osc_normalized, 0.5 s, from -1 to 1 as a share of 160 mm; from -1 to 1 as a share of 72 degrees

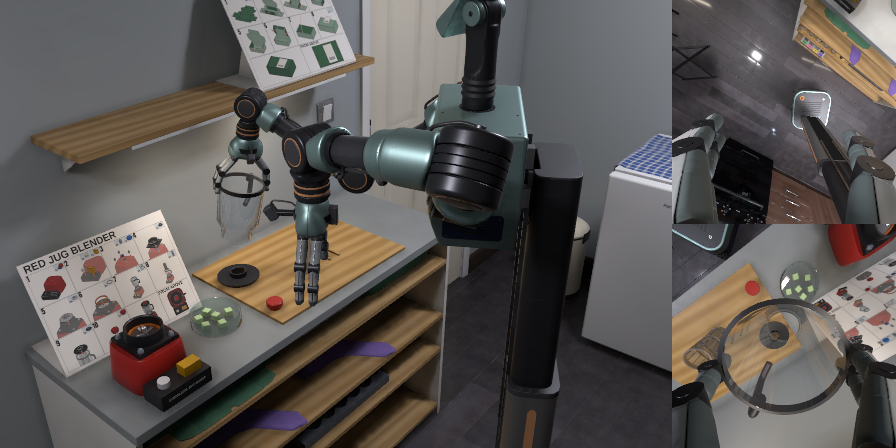R 651 -301 367, 19 -2 -98, 86 49 15, 115, tips 0 -67 146, 12 65 147, -12 65 147. L 315 326 505, 0 0 -100, 0 -100 0, 126, tips 0 75 145, 12 -74 147, -12 -74 147. Base. Camera 78 1370 1158, 17 -87 -46, -98 -18 -2

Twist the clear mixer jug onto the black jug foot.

[0.092, 0.147, -0.032, -0.009, 0.035, 0.108, -0.59, 0.000, 0.000, 0.000, 0.000, 0.000, 0.000, 0.000, 0.000, 0.000, 0.000, 0.002, 0.000, 0.000, 0.000, 0.000, -1.00, 0.000, 0.000, 0.000, 0.000, 0.000, 0.000, 0.000, 0.000, 0.000, 0.000, 0.000, 0.000]
